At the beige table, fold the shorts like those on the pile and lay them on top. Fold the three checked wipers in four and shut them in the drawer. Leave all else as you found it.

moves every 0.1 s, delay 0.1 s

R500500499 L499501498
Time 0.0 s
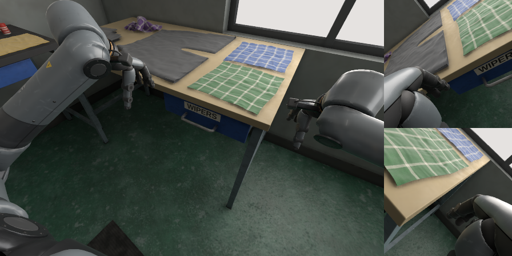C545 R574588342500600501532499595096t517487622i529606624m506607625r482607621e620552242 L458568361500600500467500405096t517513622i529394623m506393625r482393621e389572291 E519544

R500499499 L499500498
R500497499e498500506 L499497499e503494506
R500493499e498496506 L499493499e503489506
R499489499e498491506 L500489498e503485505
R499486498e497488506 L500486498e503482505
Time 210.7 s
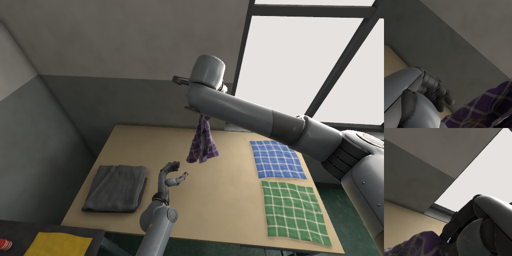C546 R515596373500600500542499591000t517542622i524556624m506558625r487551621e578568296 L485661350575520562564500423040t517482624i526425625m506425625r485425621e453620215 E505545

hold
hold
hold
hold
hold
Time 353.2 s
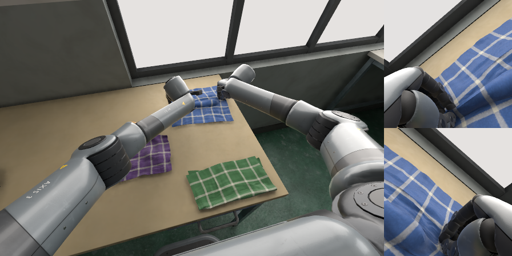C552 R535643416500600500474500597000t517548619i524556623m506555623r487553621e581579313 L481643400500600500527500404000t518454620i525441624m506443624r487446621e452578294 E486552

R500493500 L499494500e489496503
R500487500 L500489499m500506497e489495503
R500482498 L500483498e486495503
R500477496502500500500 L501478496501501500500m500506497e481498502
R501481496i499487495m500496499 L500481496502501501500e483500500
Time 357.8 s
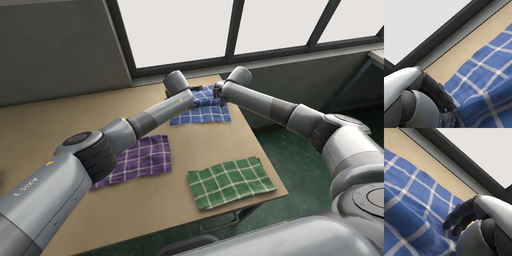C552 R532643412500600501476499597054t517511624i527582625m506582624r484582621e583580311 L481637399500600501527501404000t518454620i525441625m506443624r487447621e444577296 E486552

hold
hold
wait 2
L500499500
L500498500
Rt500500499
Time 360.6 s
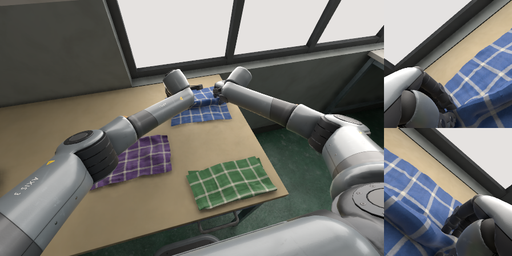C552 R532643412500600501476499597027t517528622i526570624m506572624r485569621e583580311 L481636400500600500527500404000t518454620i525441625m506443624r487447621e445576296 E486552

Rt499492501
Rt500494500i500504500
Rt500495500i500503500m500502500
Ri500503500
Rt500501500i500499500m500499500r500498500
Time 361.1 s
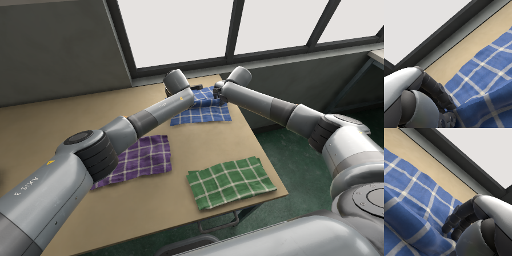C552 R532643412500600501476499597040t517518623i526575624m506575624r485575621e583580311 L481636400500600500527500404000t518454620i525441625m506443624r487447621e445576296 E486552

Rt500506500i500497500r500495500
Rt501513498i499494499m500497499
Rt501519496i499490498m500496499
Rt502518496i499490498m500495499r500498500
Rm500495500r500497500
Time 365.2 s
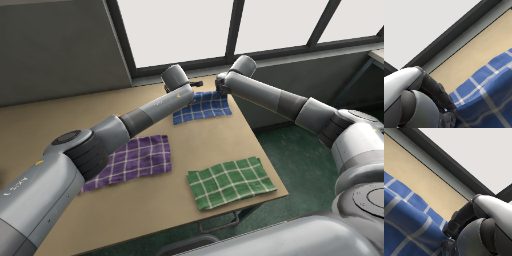C552 R532630410500600502476498597000t516545621i524557624m506557624r487552621e587576310 L481629398500600502525502403000t518454620i525441625m506443624r487447621e440576296 E486552

R503472490502500501500e516487494 L502473490502501500500
R504473489503500500500e516488493 L502473489502501500500
R504474486503500500500 L502474486503500501500
R504473483503500501500t504518491 L504474483503500501500
R505474479502500501500 L505475478502500500500e484498498
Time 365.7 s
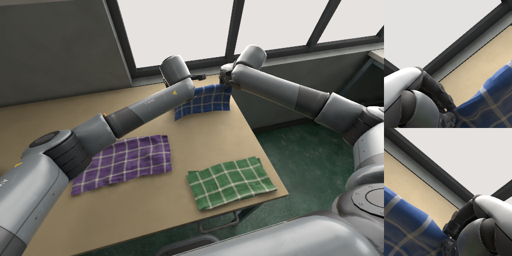C552 R534616404499600507476493597000t516545621i524557624m506557624r487552621e596570306 L483615392498600507524507403000t518454620i525441625m506443624r487447621e431575295 E486552

R506476475502500501500 L506476475502500500500
R506481474503500501500 L506481474503500501500
R506487475503500501500 L506487475503500501500
R505494476503500501500 L506493476503500501500
R505498477503500501500 L506498477504500501500
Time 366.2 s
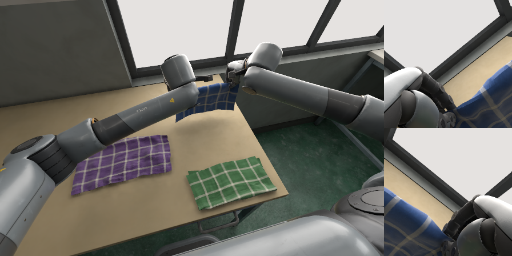C552 R537606392497599513477487596000t516545620i524557624m506557624r487552621e606563297 L486605379497599513523513404000t518454620i525441625m506443624r487447621e423576293 E486552

R505501478504500501500 L506501478504500501500
R505501480504500501500 L505501479503500501500e493505495
R503501487 L503501487502500501500
R501500495
R499500500500500500500 L499501500
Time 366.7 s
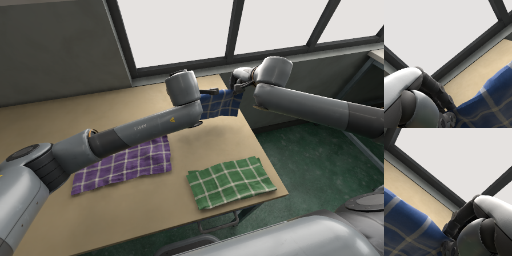C552 R539606383496598519477481595000t516545620i524557624m506557624r487552621e613559288 L488605371495598519523520405000t518454620i525441625m506443624r487447621e419580290 E486552

hold
hold
hold
R500500499
hold
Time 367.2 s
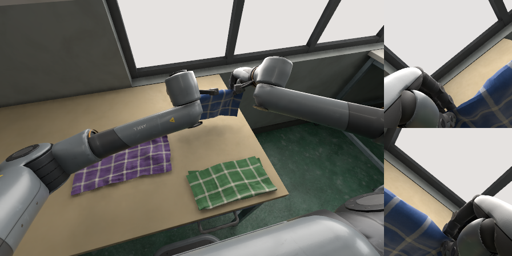C552 R539606383496598519477481595000t516545620i524557624m506557624r487552621e613559288 L488605370495598519523519405000t518454620i525441625m506443624r487447621e419580290 E486552

hold
hold
hold
hold
hold
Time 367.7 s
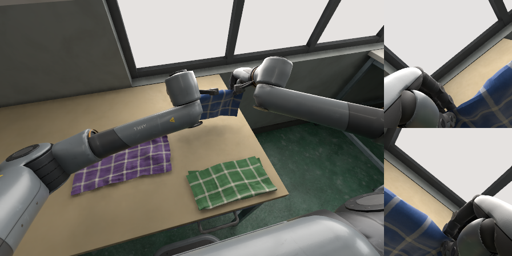C552 R539606383496598518477481595000t516545620i524557624m506557624r487552621e613559287 L488605370495598519523519405000t518454620i525441625m506443624r487447621e419580290 E486552

hold
hold
hold
hold
hold
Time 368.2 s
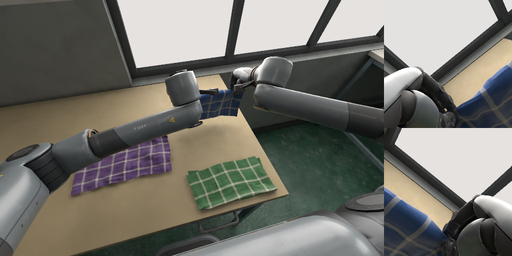C552 R539606383496598518477481595000t516545620i524557624m506557624r487552621e613559287 L488605370495598519523519405000t518454620i525441625m506443624r487447621e419580290 E486552

hold
hold
hold
R500505498506500501500 L500506498505500501500
R501511497511500503500 L500512497511500502500
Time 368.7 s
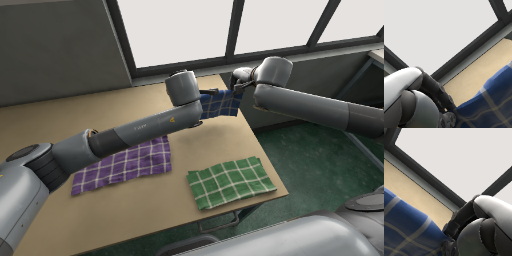C552 R539606383496598520477480595000t516545620i524557624m506557624r487552621e613559287 L488605370495598519523520405000t518454620i525441625m506443624r487447621e419580290 E486552

R501514495512500504500 L501513495513500503500
R502513494512500503500 L501512493512500503500t503482492
R502511492510500502500 L501511492509500502500
R502510490506500501500e502513484 L502510490506500501500i499517493r500501500
R503509487505500501500e503508484 L503509486505500501500i499518493m500507497
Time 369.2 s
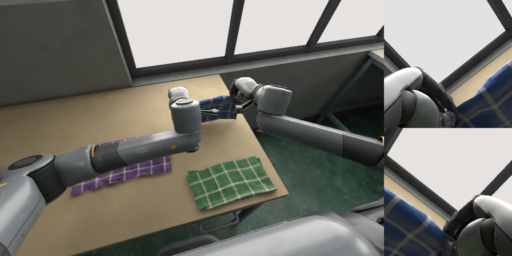C552 R540612380491592538478461589000t516545620i524557624m506557624r487552621e615569278 L488612368491592538522539411000t518454620i525441625m506443624r487447621e417584286 E486552

R503508484505500501500 L504508483504500501500
R504508481504500501500 L504508481503500501500e498505495
R504508480502500501500 L505508480503500501500t503482491e498505495
R505509479502500501500 L505508479e499507494
R505509479502500501500 L505509478502500500500e500508494
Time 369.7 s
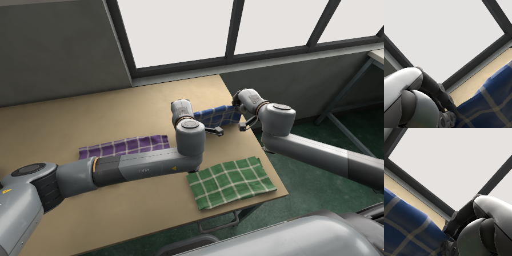C552 R542617371490589544479454587000t516545620i524557624m506557624r487552621e617573268 L491617359489589544521546414000t518454621i525441625m506443624r487448621e416588283 E486552

R505511479502500500500 L505511479502500500500
R504513481502500500500 L504513481502500501500
R503515483 L504515483
R504516484501500501500 L504516484501500500500
R504516484 L504516484501500500500
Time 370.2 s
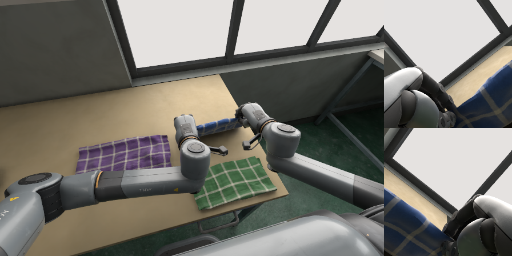C552 R545624361489587547479451585000t516545620i524557624m506557624r487552621e617578255 L493623349489587547521548415000t518454621i525441625m506443624r487448621e416592280 E486552

R503516484501500500500 L503516484501500501500
R503516485501500500500 L503515484501500500500e502505495
R504515485 L504516485e502505496
R504514485 L504515485
R503514485 L503514485
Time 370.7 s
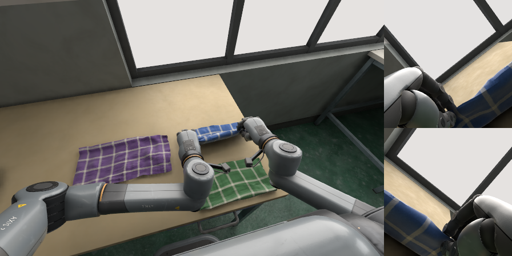C552 R547633352488587548480450584000t516545620i524557624m506557624r487552621e612585240 L495633340488587549521550416000t518454621i525441625m506443624r487448621e418597276 E486552

R503513486 L503512486
R502511488 L503511488
R502509490e493504486 L503509489
R502508491e494503487 L502508491
R502506492e495502489 L501506492
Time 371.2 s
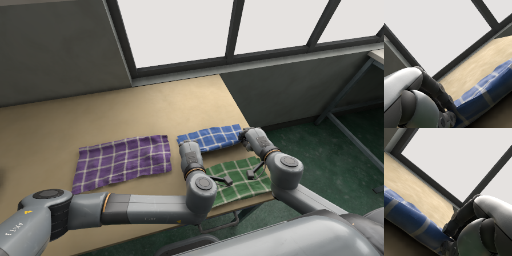C552 R548639346489587548480450584000t516545620i524557624m506557624r487552621e609588233 L497638334488587548521550416000t518454621i525441625m506443624r487448621e419600273 E486552

R501504493e496502491 L501505494
R500502496e497501495 L501502496
R500501499e499501498
hold
L499500500
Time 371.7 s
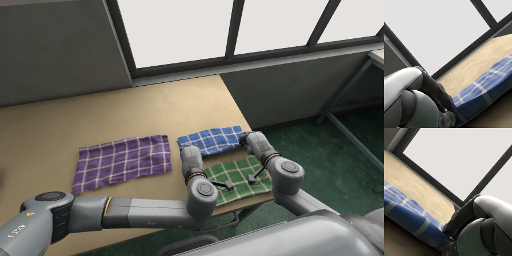C552 R549640344488587548480450584000t516545620i524557624m506557624r487552621e607589229 L497640332488587548521550416000t518454621i525441625m506443624r487448621e420601272 E486552

hold
hold
R499498500501500500500
hold
hold
hold
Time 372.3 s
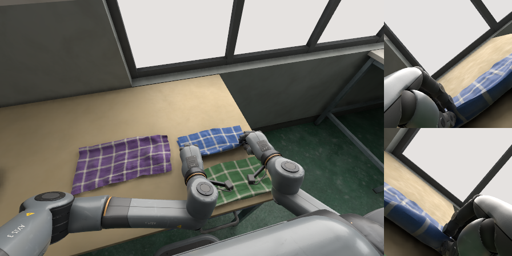C552 R549640344488586549480450584000t516545620i524557624m506557624r487552621e607589228 L497640332488587548521550416000t518454621i525441625m506443624r487448621e419601272 E486552

Rt503516493i499487495r500501500 Lt502484492i499517493m500506497
Rt502505498i499493498m500497499r500504500 Lt501495498i499510496m500503499r500497500
Rt501493502i500500499m500501500r499507500 Lt500508502i500502499m500499500r499493500
Rt500489503i500503501m500503501r499507500 Lt499512503i500499500m500497501r499493500
Rt500488503 Lt499513503
Rt500493502i500503501 Li500498500
Rt500494501i500505500m500505500r500505500 Lt500507501i500495500m500495500r500495500
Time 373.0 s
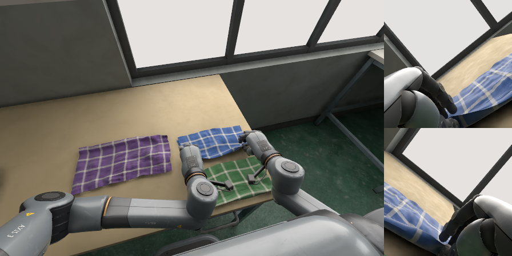C552 R549640344488586549480450584009t517534624i525560625m506559625r486560621e607589228 L497640332488587548521550416009t517466623i525440625m506440625r486440621e419601272 E486552

R500499499t500496500 L500500499t500504500
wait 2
Rm500501500 Lr500499500
hold
Rt500496500i500504500m500504500r500504500 Lt500505500i500495500m500495500r500495500
R500500499t500495500i500505500m500505500r500505500 L500500499
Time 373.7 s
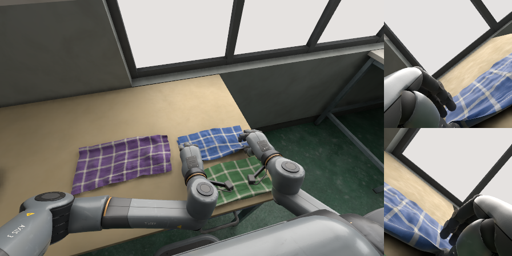C552 R549640344488586549480450584018t517529624i525564625m506564625r486565621e607589228 L497640332488587548521550416018t517470624i525436625m506436625r486435621e419601272 E486552

R500499496 L501499496
R501497492t500497500i500503500m500503500r500502500e502494494 L502497492t500503500i500498500m500498500r500498500
R502495489t500497500i500502500m500502500r500502500 L502495489t500503500i500498500m500498500r500498500
R503494488 L502493488r500498500
R502490491499500500500t500496500i500503500m500503500r500504500 L502490491t500504500i500496500m500496500r500496500
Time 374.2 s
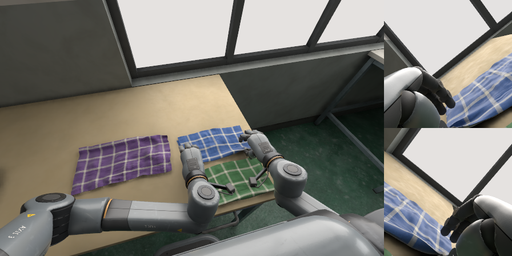C552 R550638341488586549480450584031t516523624i526570625m506570625r485570621e607586224 L498638328488587548521550416030t516477624i526430625m506430625r485430621e420602271 E486552

R501486496497500499500m500503500 L501487496498500500500e499497503
R500484499496500499500t500497500i500504500m500504500r500504500 L500484499496500499500t500504500i500496500m500496500r500496500e498495505
R500482500495500499500t500497500i500504500m500504500r500503500 L500482501495500499500i500497500m500497500r500497500
R499481500496500499500t500496500i500504500r500503500 L497480502495502499500t500504500i500496500m500496500r500496500
R498481500m500503500r500503500 L491480502494505499500
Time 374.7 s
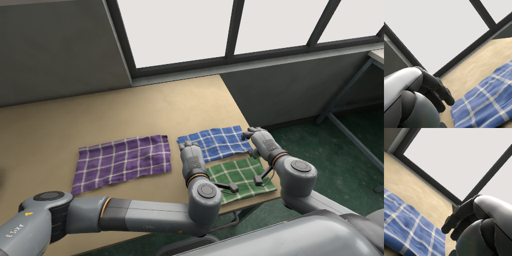C552 R550631339489589544479455587039t516519624i526575625m506575625r485575621e615577229 L498632326489589544521545413040t516481624i526425625m506425625r485425621e419600272 E486552

R496481502499500499500t500496500i500503500m500503500r500503500 L483480504493508499500t500503500i500497500m500497500r500497500
R494481503e509484515 L475480506494509499500
R493482504t501497500i500503500m500503500r500503500e507486515 L468480508494508499500t500503500i500497500m500497500r500497500
R493483504 L464482508494508500500m500498500
R493486502499500500500t500497500i500503500m500503500r500503500 L462484508494509500500t501503500i500497500m500497500r500497500e457471484
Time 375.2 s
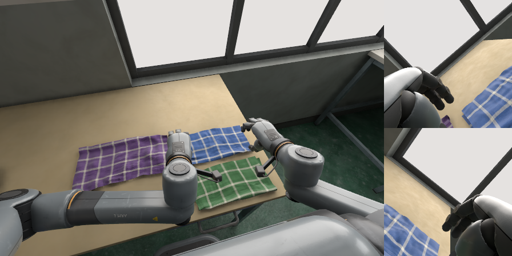C552 R548621340490590542479457588048t516514624i526579625m506579625r485579621e620567237 L489621329496594534510535407048t516485624i526421625m506421625r485421621e404593271 E486552

R493489501 L462487507494509499500e458469480
R494492501 L463490505494510500500t500502500e461467476
R494494500501500500500 L464493503495514501500r500499500e463464471
R494496498502500500500 L465495502495517502500t500502500i500499500m500499500r500499500e466460469
R494497497503500500500 L464496501495517502500t500501500e471457469
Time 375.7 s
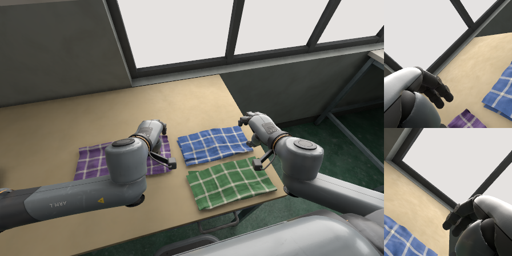C552 R545616341490590541479457588054t517512624i527582625m506582625r484582621e621565242 L469615332501597524490524403054t517488624i527418625m506418625r484418621e382576259 E486552

R494497497 L463496501496517501500t500501500i500499500m500499500r500499500
R493497498502500501500 L462496500496517501500
R492498497502500501500 L461497499495517502500t500501500i500499500m500499500r500499500
R493498497502500501500 L460497499495517502500
R493498497 L460497498495517502500t500501500i500499500m500499500r500499500
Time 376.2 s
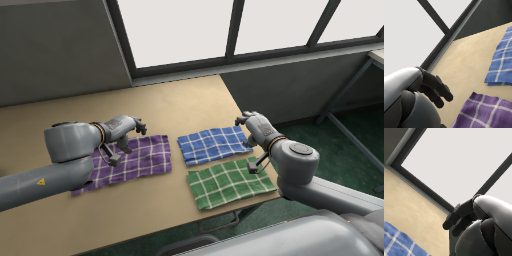C552 R541615340489589545479453586054t517512624i527582625m506582625r484582621e620568241 L449613332504599515459515410056t517490624i527417625m506417625r484417621e371552243 E486552

R492499496502500500500 L460498498495516502500t500501500i500499500
R492500496502500500500 L460499497496516501500t500501500i500498500m500499500r500499500
R493500496502500501500 L460499496496515501500t500501500r500499500
R493499496 L464499496496514502500
Re500501503 L479499496497510501500
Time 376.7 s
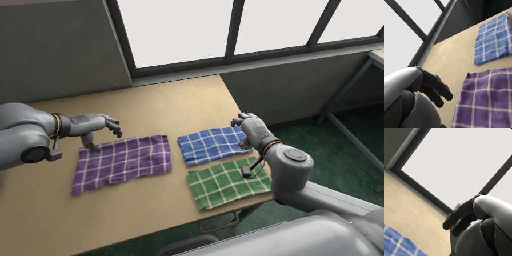C552 R537614338488587548479450584054t517512624i527582625m506582625r484582621e619573240 L427612330504600507434508425059t517491624i527415625m506416625r484415621e370535235 E486552

R498500499
hold
hold
hold
hold
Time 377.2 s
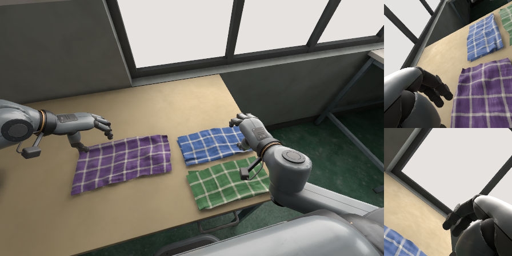C552 R536614337488587548480450584054t517512624i527582625m506582625r484582621e619573241 L422611329504600504428505431059t517491624i527415625m506415625r484415621e370533235 E486552

hold
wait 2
B496500500
B486500500
L501500498 B472500500
B459500500
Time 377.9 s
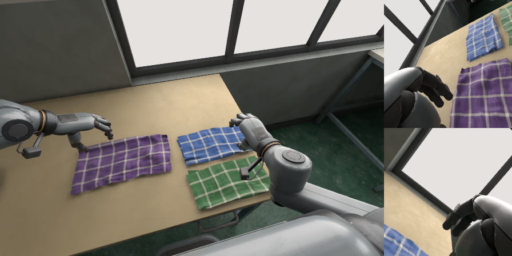C553 R536614336488587548479451585054t517512624i527582625m506582625r484582621e619573237 L423612328504600503428505431059t517491624i527415625m506415625r484415621e371533231 E486552

B449500500
B442500499
B440500499
B444500498
B451500499
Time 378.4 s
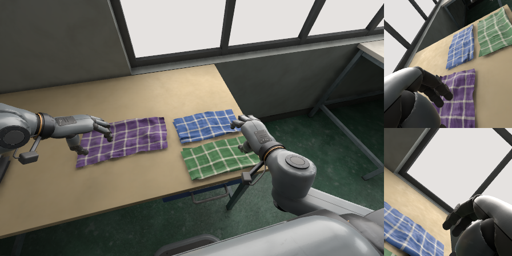C552 R537613334488586549480450584054t517512624i527582625m506582625r484582621e619572234 L423611326504600504428506431059t517491624i527415625m506415625r484415621e371532229 E486552

B461500499
B473500500
L500501500 B486500503
hold
hold
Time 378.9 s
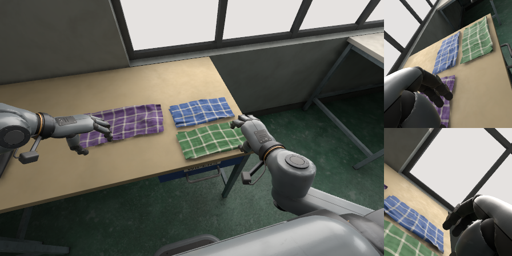C552 R537613334488586549480450584054t517512624i527582625m506582625r484582621e619572234 L423611326504600504428505431059t517491624i527415625m506415625r484415621e371532228 E486552

hold
hold
hold
hold
hold
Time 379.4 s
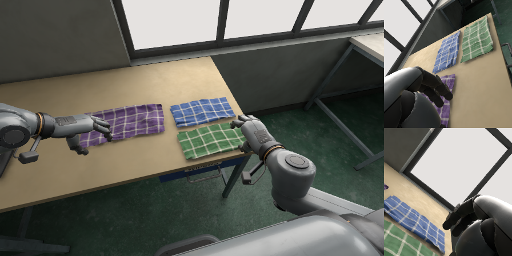C553 R537614333488587548480450584054t517512624i527582625m506582625r484582621e619572233 L423611325504600504428505431059t517491624i527415625m506415625r484415621e372532228 E486552

hold
hold
R501509481504498501500t500501500r500499500 L501500498
R500518466507496502500t500502500i500498500m500498500r500498500e486512461
R499523460508495503500t500505500e478513451
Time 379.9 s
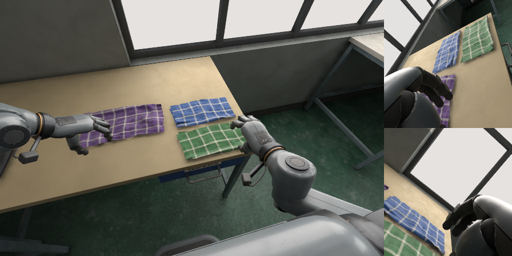C553 R537615331487586550479449583054t517512624i527582625m506582625r484582621e619572228 L423611325504600503428505431059t517491624i527415625m506415625r484415621e372532227 E486552

R498525463508494503500t500502500m500498500r500498500e475511457
R495529470507494503500t500502500i500498500e483510476
R491532477507494503500t500506499i500496499m500497499r500498500 L501501499
R488533483507494504500t500501500i500499500m500499500
R487534486507494504500t500505500i500497500m500498500r500498500
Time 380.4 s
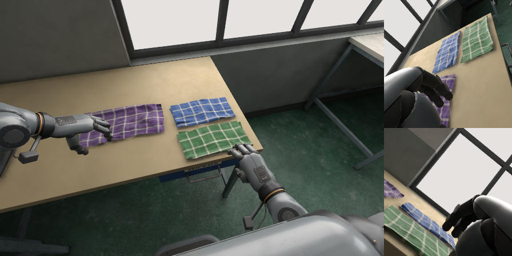C553 R533628315479577560474436573046t517516624i526578625m506579625r485579621e611574210 L424611325504600504428505431059t517491624i527415625m506415625r484415621e372532228 E486552

R487536488507494503500t500498500i500499500
R486537488507494503500t500499500i500498500m500498500r500498500
R488535490506494503500t500499500
R491533493506494503500i500499500m500498500
R493530497505496503500t500504500i500498500m500499500e488525516
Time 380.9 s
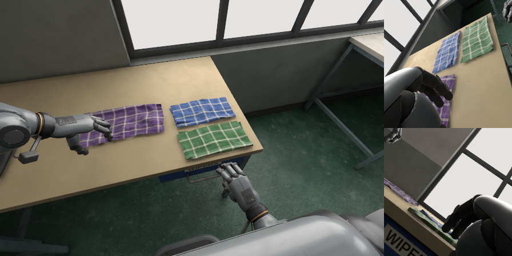C553 R526646309468567567471426560043t517517624i526576625m506577625r485577621e612583223 L424611325504600504428505431059t517491624i527415625m506415625r484415621e372532227 E486552

R494528500503499502500t500501500i500499500m500498500r500499500e485525511
R493525503502500501500t500504500i500497500e485524512
R492524507502500501500t500499500i500499500m500501500r500498500e485524514
R492522510502500501500t500499500m500499500e484523515
R492519511502500501500t500499500m500499500e485521516
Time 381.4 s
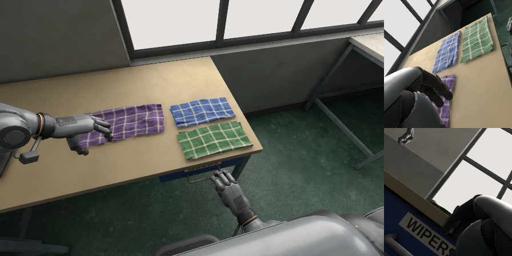C553 R521661311463560571472420554038t517520624i526573625m506575625r485575621e604597230 L424611325504600504428505431059t517491624i527415625m506415625r484415621e372532227 E486552

R495511507e490514512
R498504502501500500500e495507507
R501501499e498503504
Re498502504
hold
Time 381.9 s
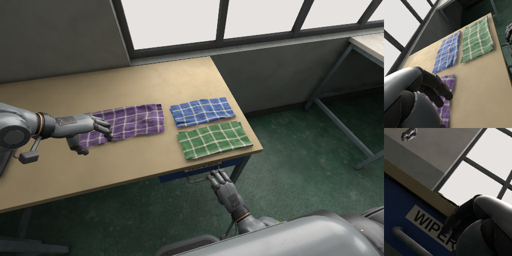C553 R519665314463558572473419552038t517519624i526573625m506574624r485574621e602599232 L424611325504600504428505431059t517491624i527415625m506415625r484415621e372532227 E486552

hold
R497509504e495509514
R494516509e491514523
R493518512
R494515511
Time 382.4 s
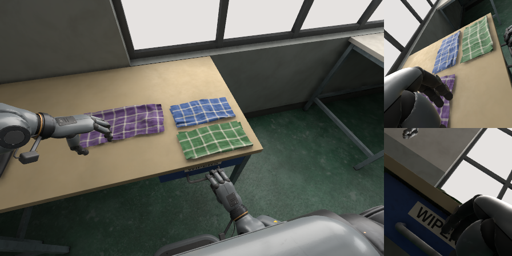C553 R518668316463558572473419552038t517519624i526573625m506574624r485574621e601602236 L424611325504600504428505431059t517491624i527415625m506415625r484415621e372532228 E486552

R495512509
R495510507
R496508507
R497506507
R498503504
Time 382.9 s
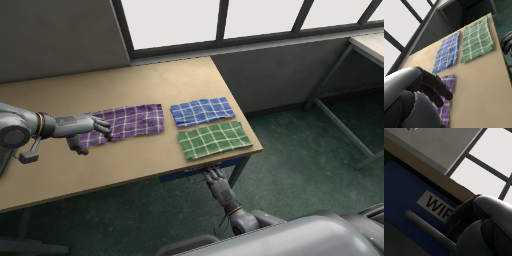C553 R515674321463558572473419552038t517519624i526573625m506574624r485574621e596606241 L424611325504600504428505431059t517491624i527415625m506415625r484415621e372532227 E486552

Rr500501500
hold
R500501500
Rt500503500i500497500m500497500r500498500
Rt500505500i499495500m500495500r500496500
Rt500505500i499495500m500495500r500495500
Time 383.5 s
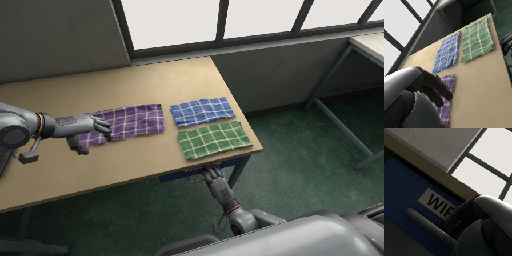C553 R514675322463558572473419552035t517520624i526572625m506572624r485572621e595607242 L424611325504600504428505431059t517491624i527415625m506415625r484415621e372532227 E486552

Rt500505500i499494500m500495500r500495500
Rt500505500i499494500m500495500r500495500
Rt500504500i499494500m500495500r500495500
Rt500504500i499494500m500495500r500495500
Rt500505500i499494500m500495500r500495500
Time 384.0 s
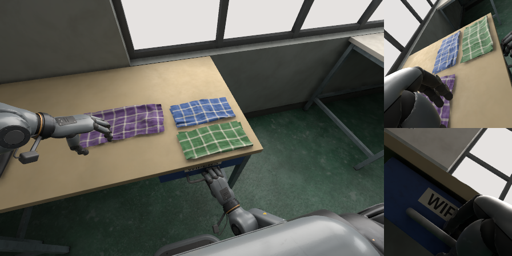C553 R514675323463558572473419552018t517528624i525562625m506563625r486563621e595607242 L424611325504600504428505431059t517491624i527415625m506415625r484415621e372532227 E486552

Rt500505500i499494500m500495500r500495500
Rt500505500i499494500m500495500r500495500
Rt500505500i499493500m500495500r500495500
Rt500505500m500495500r500495500
Rt500505500i500497499m500495500r500495500
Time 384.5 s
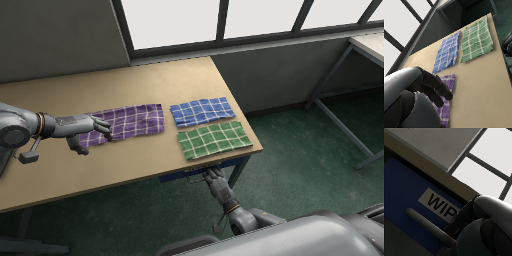C553 R514675323463558572473419552005t517535624i524556626m506556625r487556621e595607242 L424611325504600504428505431059t517491624i527415625m506415625r484415621e372532227 E486552

Rt500505500i500497498m500496500
Rm500499500
Rt501511496i499487496m500498498r500495500
Rt503521491i498481493m500495497
Rt504528486i498477490m500493496
Rt503526488
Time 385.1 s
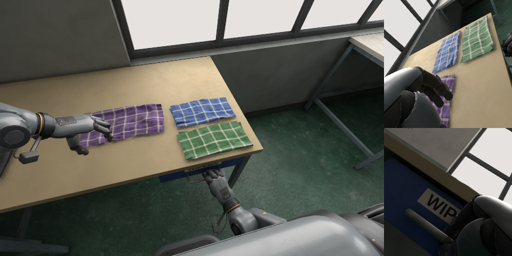C553 R514675323463558572474419552000t517540623i524554626m506550623r487549621e595607242 L424611325504600504428505431059t517491624i527415625m506415625r484415621e372532227 E486552

Rm500497498
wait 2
R501501496
R502501495
R502501493
R503501491
R503501489
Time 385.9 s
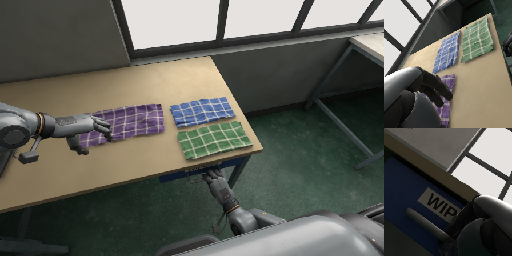C553 R514675322463558572474419552000t517542622i524553626m506549622r487547621e595607241 L424611325504600503428505431059t517491624i527415625m506415625r484415621e372532227 E486552

R503501487
R504501485
R504500482t503522489
R505500480
R505500480
